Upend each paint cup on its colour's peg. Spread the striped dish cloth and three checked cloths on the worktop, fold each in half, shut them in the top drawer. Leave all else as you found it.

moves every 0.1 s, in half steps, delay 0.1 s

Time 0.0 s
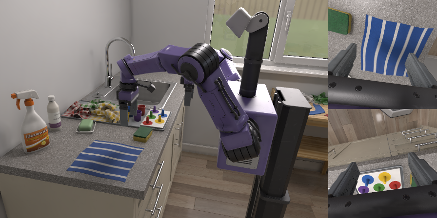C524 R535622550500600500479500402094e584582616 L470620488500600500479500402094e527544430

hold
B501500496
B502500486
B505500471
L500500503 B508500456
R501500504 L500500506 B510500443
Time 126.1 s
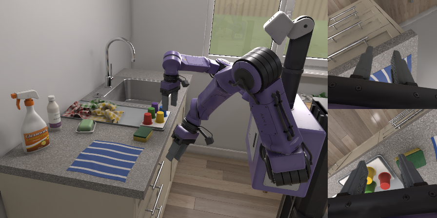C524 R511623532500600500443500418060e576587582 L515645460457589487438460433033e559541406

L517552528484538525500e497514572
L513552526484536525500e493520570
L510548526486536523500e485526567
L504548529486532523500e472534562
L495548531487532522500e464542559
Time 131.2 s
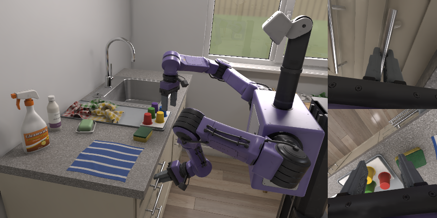C524 R510624532500600500443500418060e576587582 L499691487415550517451413510012e527595434

L545496490
L547496490
L550496490
L554496489
L559496488
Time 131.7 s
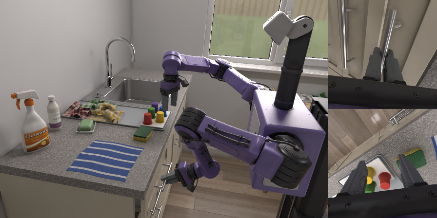C524 R511623532500600500443500418060e576587582 L508691485415550517451413510012e528595436

L562496488
L563496487
L563496487
L563496487
L562496488
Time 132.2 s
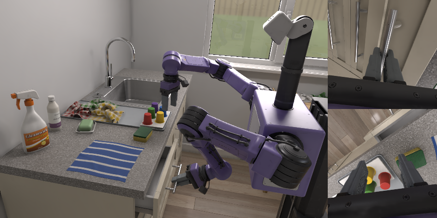C524 R511623532500600500443500418060e576587582 L520691483415550517451413509012e530595441

L559496488
L556496488
L552496489e516508521
L543496491
L537496494e504514507
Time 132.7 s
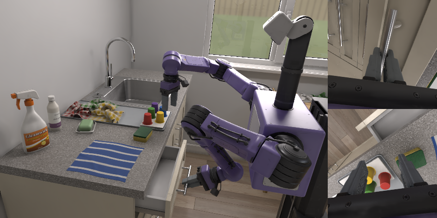C524 R511623532500600500443500418060e576587582 L531691481415550517451413509012e534597446

L527496495
hold
hold
hold
hold
hold
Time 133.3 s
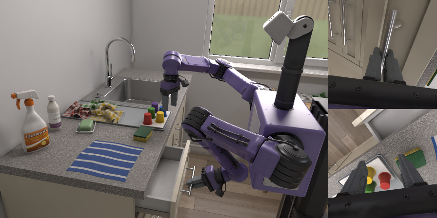C524 R511623532500600500443500418060e576587582 L534691480415550517451413510012e534599447

B499500500
B498500500
B496500500
B494500500
B491500500
B490500500
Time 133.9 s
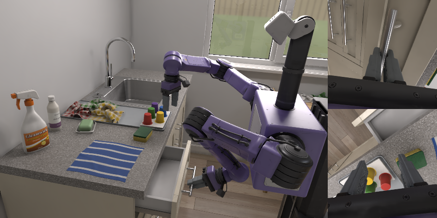C524 R512624532500600500443500418060e578587581 L536691480415550517451413510012e536599447

B489500500
B488500500
B486500500
B485500500
B484500500
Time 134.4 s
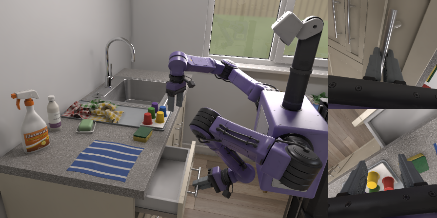C524 R518623531500600500443500418060e584587580 L542691479415550517451413510012e542599446

B484500500
B483500500
B483500501
B483500501
B484500500
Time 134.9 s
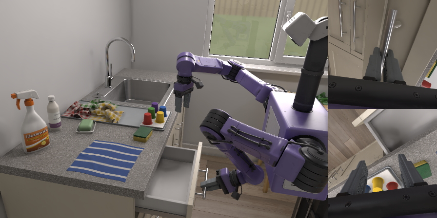C524 R527623529500600500443500418060e592587578 L550691477415550517451413510012e550599444

B484500500
B484500500
B485500500
B486500500
B487500500
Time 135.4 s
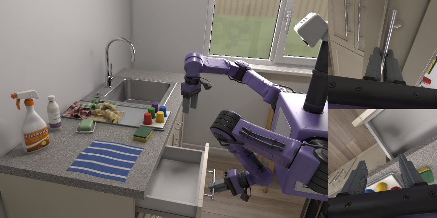C524 R535623527500600500443500418060e600587577 L559691475415550517451413510012e558599442

B489500500
B490500500
B492500500
B493500500
B495500500
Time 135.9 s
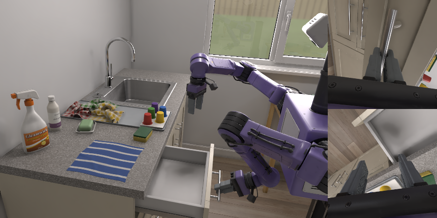C524 R541623526500600500443500418060e606587576 L564691474415550517451413510012e564599441

hold
hold
hold
L500500500500500500520
hold
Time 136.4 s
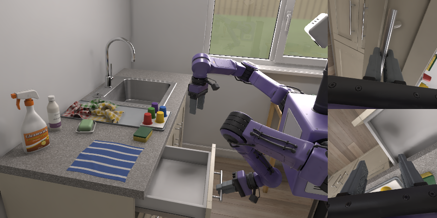C524 R542623526500600500443500418060e607587575 L566691474415550517451413510012e565599441

hold
hold
hold
hold
hold
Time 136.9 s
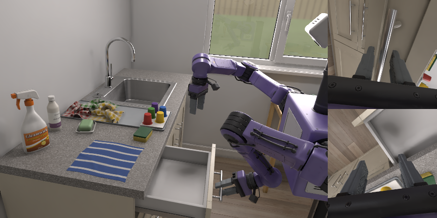C524 R542623526500600500443500418060e607587575 L566691474415550517451413510032e565599441

hold
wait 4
L506496498e496504496
L513492497e493508493
L520488496e492512491
L524486494e493514493
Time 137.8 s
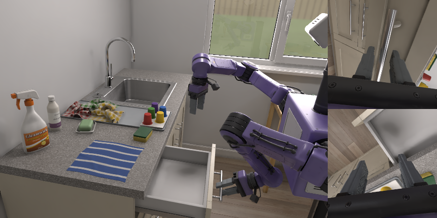C524 R542623526500600500443500418060e607587575 L567691474415550517451413510032e565599440

L523486496e493514493
L520488496e495512494
L513492497e496508496
hold
hold
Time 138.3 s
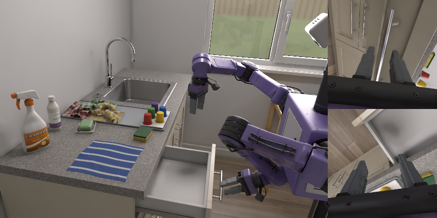C524 R542623526500600500443500418060e607587575 L571688473415550517451413510032e563602439

hold
L500498500
R500490500e500492500 L500490500e500492500
R500476500e500476500 L500476500e500478500
R500458500e500458500 L500458500e500458500
R501442499e500444500 L500442500e500444500
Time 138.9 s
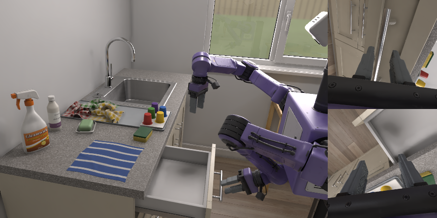C524 R542621526500600500443500418060e607586575 L571686473415550517451413510032e563601439

R501500499e500488503 L500500500e504492507
Re500518500 Le501518501
hold
hold
hold
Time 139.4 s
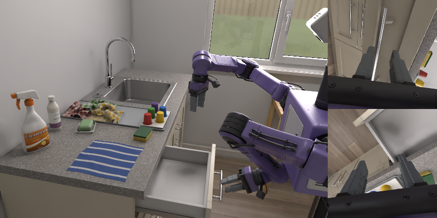C524 R542620526500600500443500418060e607584576 L571685473415550517451413510032e564599439

L503498497
R501498499 Le488522484
Le474544462
Le462570440
Le465588427
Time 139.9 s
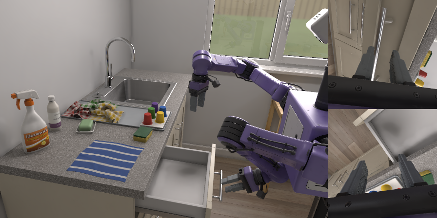C524 R542620526500600500443500418060e607584575 L571685473415550517451413510032e562601437

Le468594419
L500500500e482602420
Le491582436
hold
hold
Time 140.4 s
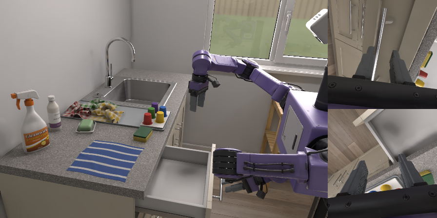C524 R542620526500600500443500418060e607584575 L571685473415550516451413510032e556620421

hold
hold
R500496500 L501498499
R500486500e500488500 L499488499e500488500
R500470500e500472500 L500470500e500470500
R500452500e500454500 L500450500e499452499
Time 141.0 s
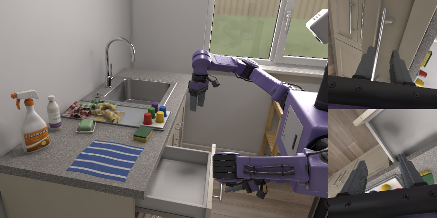C524 R542619526500600500443500418060e607584575 L571685473415550517451413510032e556622419

R501500499e500490503 L500500500e504488504
Re500516500 Le500516500
hold
hold
L500498500
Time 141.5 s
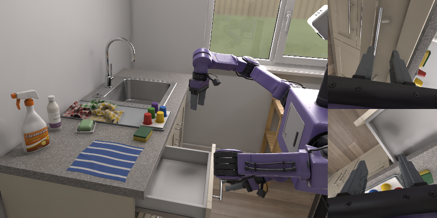C524 R542618526500600500443500418060e607582575 L571683473415550516451413510032e556620420

hold
Le501522483
Le505554458
R499500501 Le511580437
Le520588429
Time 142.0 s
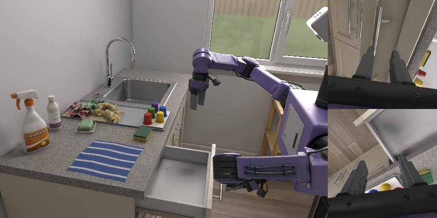C524 R542618526500600500443500418060e607582575 L571683473415550517451413510032e556623417

Le527586434
Le532578440
L500498500e533568447
L497490500501500507500e529552461
L495480497503500513500e523538472
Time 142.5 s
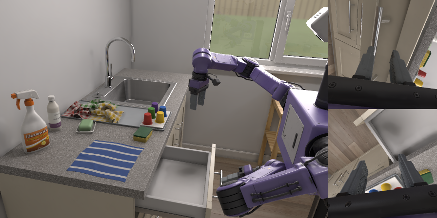C524 R542618526500600500443500418060e607582575 L571683473415550516451413510032e561640404

L492470497504500520500e524536473
L489460497504502526500e530540468
L488452495505502530500e533542465
L488446492507500532500e530536468
L485442492508500533500e521524473
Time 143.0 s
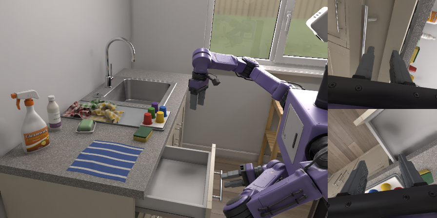C524 R542618526500600500443500418060e607582575 L569677472409538518463408508032e567649397

L485442492508500533500e513512478
L482444492507500532500e504502483
L481446490505500530500e497494487
L472450490505500527500e485484486
L464452489504500523500e475472487
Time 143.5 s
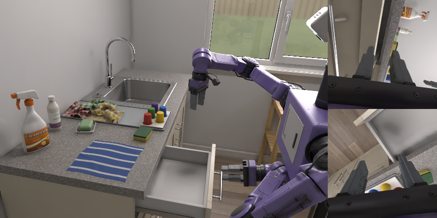C524 R542618526500600500443500418060e607582575 L566665470403516519484401503032e569651392

L454454487503500521500e465458485
L447456486502500520500
L441458485503500519500
L437460484503500519500
L437462484504500520500
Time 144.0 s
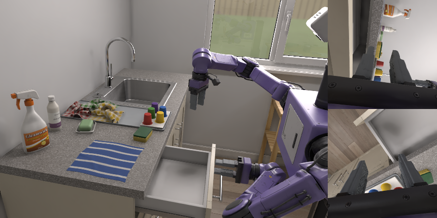C524 R542618526500600500443500418060e607582575 L556656468402500520500400500032e562643389

L440468484505500517500
L443478484502500506500
L449488484499500493500e473432484
L451494484497500481500e474426486
L451498484496498477500
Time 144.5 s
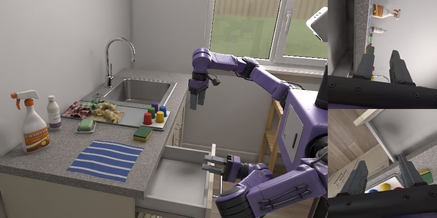C524 R542618526500600500443500418060e607582575 L544650465402492520508400498032e555629386

L454500485494498476500
L454500485494500476500
L457500485494500476500
R499500499500502500497 L458500483494500476500
R499502496500506500500 L461500484496500474500
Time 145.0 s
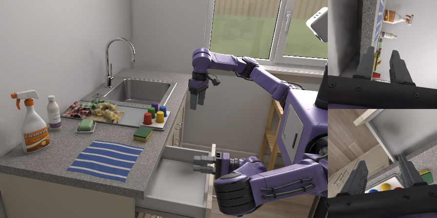C524 R542618526500600500443500418060e607583575 L534650462402509520491400502032e551614382

R496506490500512500497 L464500484496500474504
R494508484500518500500 L468498483496500471500
R493512480500522500497 L474496480493500468500
R492514475500526500500 L477494480492500464500
R489516472500528500497 L480492480492500461500
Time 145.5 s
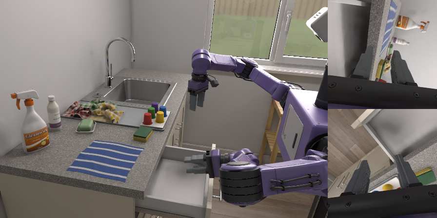C524 R541619524500600500436500423051e606583574 L527650458406528519472404505036e552600376

R488518468500530500500 L483492481493500458500
R486520467500532500497 L484490479493500458500e524460455
R487522464500534500500 L483490478493500458500e524468455
R485522462500536500497 L483488478491500457500e524470460
R485524459500538500500 L486486478491500457500e522472464
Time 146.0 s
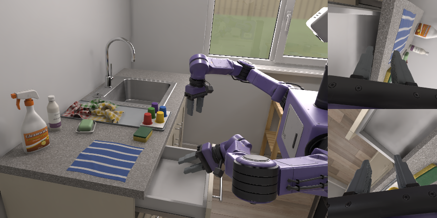C524 R539623518500600500421500438045e601585571 L523648454418554516447416511036e556590367

R484524458500538500497 L487486479493500456500
R484524458500538500500 L489484478493500456500
R483524459499538501500 L489484478493500456500
R484524458500538500500 L489482478491500457500
R484524458500538500500 L490484480491500457500
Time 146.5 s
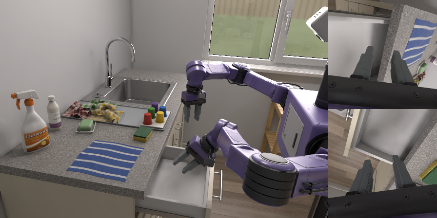C524 R535628509500600500408501462039e594588566 L520646449439578512424437515036e560585361

R484524458500538500500 L491484481491500457500
R484524461500538503497e473526473 L494484481493500458500e500492506
R485522462500536503500 L494484481493500458500e497496508
R487522464500534500500 L495484483494500460500
R488520465500532500500 L497484484494500463500
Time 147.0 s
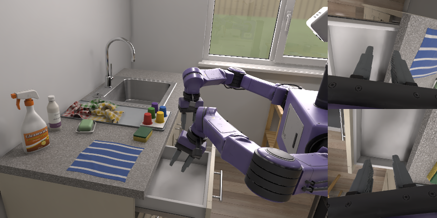C524 R532633501500600500401500488039e589592561 L518642445465593507409464518036e561582361

R488518468500530500500 L497484484494500466500
R489516472500528500500 L498486486493500468500
R492514475500526500500 L498488489495500470500
R493512480500524500500 L498490489495500473500
R493510483500520500500 L499492490494500476500
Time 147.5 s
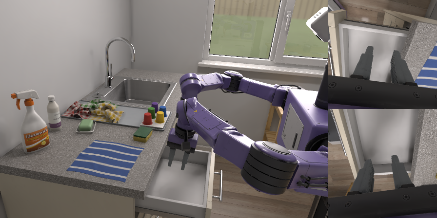C524 R529637494501600500401500510036e585595556 L518639442489599502403488520036e559580365

R495506488499514501500 L499494493
L500496497498500491500
hold
hold
hold
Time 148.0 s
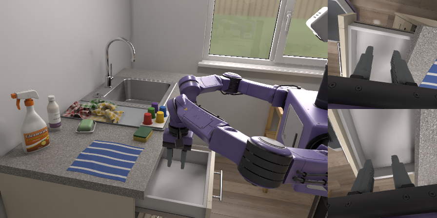C524 R528638492500600500402500520036e584597554 L517638441500600500402500520036e558579368

hold
B503500500
B510500500
B522500500
B534500500
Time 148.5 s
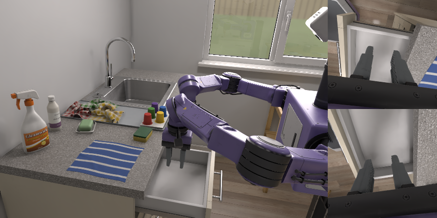C524 R527637492500600500402500520036e582597554 L516638441500600500402500520036e557579368

B545500500
B553500500
B560500500
B565500500
B568500500
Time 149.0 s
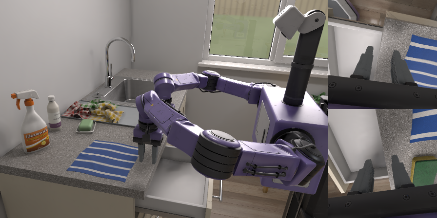C524 R500638498500600500402500520036e559597559 L489638446500600500402500520036e533579373

B568500500
B566500500
B563500500
B557500500
B550500500
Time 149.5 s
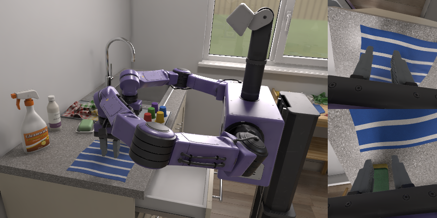C524 R466638505500600500402500520036e524597566 L455638453500600500402500520036e499579380

B540500500
B529500500
B517500500
hold
hold
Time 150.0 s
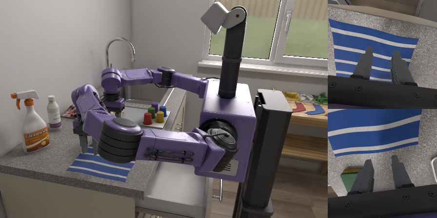C524 R449638508500600500402500520036e506597569 L438639457500600500402500520036e480579383

hold
hold
hold
hold
hold
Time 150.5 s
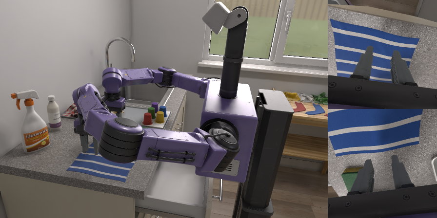C524 R450638508500600500402500520036e506597569 L439638456500600500402500520036e480579383

hold
R489506502 L489506502
R471518504 L470516505
R451530506 L451530508
R439538506500502500500 L438538512500502500500
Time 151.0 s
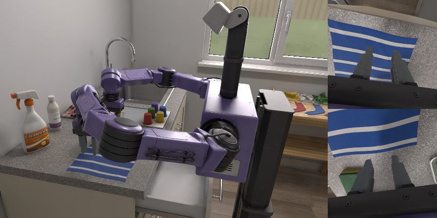C524 R448639508500600500402500519036e505597569 L437639457500600500402500520036e480580384

R430542509 L431544513
R430546509 L431544513e476534545
R439546509501502501500 L437544510e481536539
R450544507 L449544508501502501500
R467540505 L467540505
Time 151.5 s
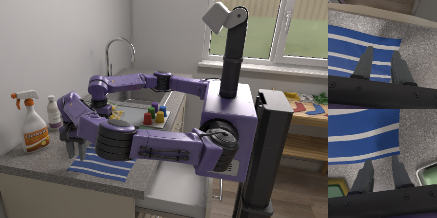C524 R434648510500600500402500521036e501600561 L423648459501600500402501521036e475585393

R484536500 L484536503
R496534501 L496532501
R500532500 L500532500
R500528500 L500528500
R500522500 L500522500
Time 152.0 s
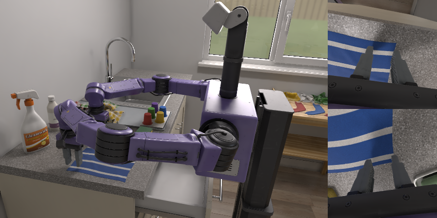C524 R431656510500600500402500521036e500604558 L420656460500600500402500521036e474590396

L500514500
hold
hold
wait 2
R500502500 L500500500
R500504500 L500502500
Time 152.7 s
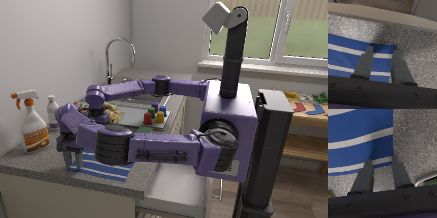C524 R431658510500600500402500521036e500605558 L420658460500600500402500521036e473591396

R500508500 L500504500
R500508500
R500508500 L500504500
R500508500
R501508499
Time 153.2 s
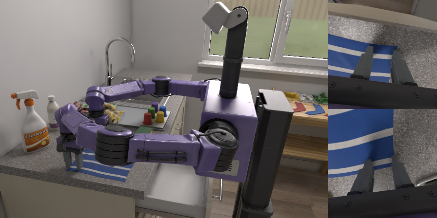C524 R431659510500600500402500521036e500606558 L420659460500600500402500521036e473591396

R501508499 L500502500
R500508500 L500504500
R500508500 L500506500
R500510500500500500495 L500504500500500500496
L500504500
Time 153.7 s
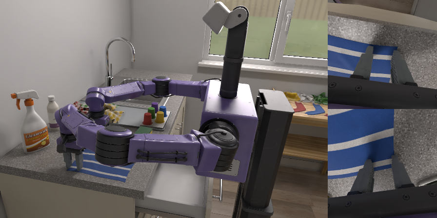C524 R431660510500600500402500521035e500606558 L420659460500600500402500521033e473591396

R500508500
L499504501
R500506500500500500495 L499506501500500500495
L499506501
hold
